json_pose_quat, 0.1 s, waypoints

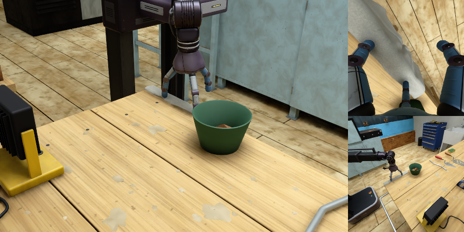R 609 -477 867, 0 8 -100, 87 49 4, 138, tips 0 -78 146, 66 38 146, -67 38 146. Camera 1331 -1199 1369, -64 59 -49, 67 74 1
{"arm": {"position": [0.609, -0.477, 0.867], "rotation": [0.019, -0.505, -0.862, -0.033], "gripper": 0.138, "thumb": [0.000, -0.078, 0.146], "index": [0.066, 0.038, 0.146], "middle": [-0.067, 0.038, 0.146]}}

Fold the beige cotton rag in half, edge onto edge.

{"arm": {"position": [0.610, -0.477, 0.867], "rotation": [0.020, -0.505, -0.862, -0.036], "gripper": 0.137, "thumb": [0.000, -0.076, 0.147], "middle": [-0.066, 0.038, 0.146]}}
